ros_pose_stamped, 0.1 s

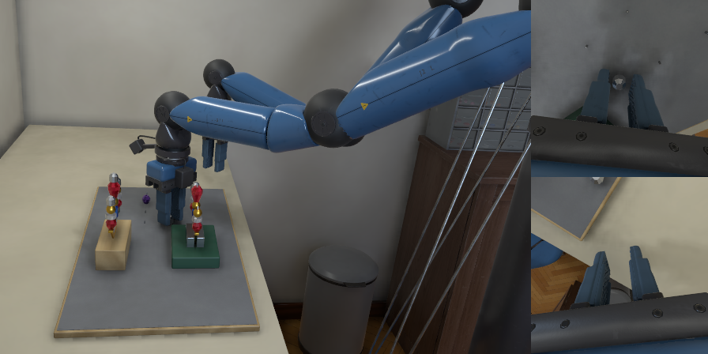R 565 -301 58, 0 0 -100, 84 -54 0, 26. L 629 -48 29, 0 0 -100, -61 -79 0, 25. Camera 474 943 514, -3 -93 -36, -100 0 9
right_pose: {position: {x: 0.5646, y: -0.3011, z: 0.0577}, orientation: {x: -0.878, y: -0.478, z: -0.001, w: 0.001}}
right_gripper: {position: 0.0261}
left_pose: {position: {x: 0.6286, y: -0.0479, z: 0.0294}, orientation: {x: -0.946, y: 0.323, z: 0.000, w: 0.002}}
left_gripper: {position: 0.0253}

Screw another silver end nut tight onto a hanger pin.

right_pose: {position: {x: 0.5646, y: -0.3012, z: 0.0576}, orientation: {x: -0.878, y: -0.478, z: -0.001, w: 0.001}}
left_pose: {position: {x: 0.6293, y: -0.0484, z: 0.0262}, orientation: {x: -0.946, y: 0.323, z: -0.001, w: 0.002}}
